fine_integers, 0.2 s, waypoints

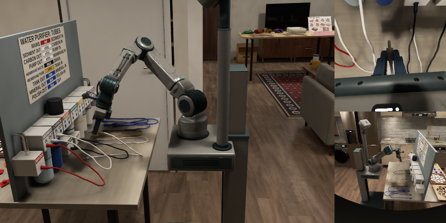R 494 181 187, 36 4 -93, 11 -99 0, 13. Base. Camera 22 1564 768, 10 -94 -33, -100 -9 -4
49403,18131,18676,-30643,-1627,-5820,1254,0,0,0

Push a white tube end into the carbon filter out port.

54596,18897,19726,-30650,-1332,-5876,0,28,0,-7
